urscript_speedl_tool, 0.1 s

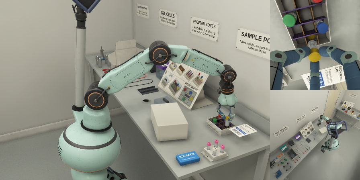R 465 714 1128, 14 99 0, 93 -13 -35, 18, tips 0 -18 146, 14 8 146, -15 8 146. Base. Camera 813, -2 43 90, 100 4 0

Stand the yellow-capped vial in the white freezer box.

speedl(in_tool([0.010, -0.007, 0.050, 0.00, 0.00, 0.00]), a=5)
rq_move(251)
set_thumb([0.000, 0.000, 0.000])
set_index([0.000, 0.000, 0.000])
set_middle([0.000, 0.000, 0.000])
set_base([0.000, 0.000, 0.00])
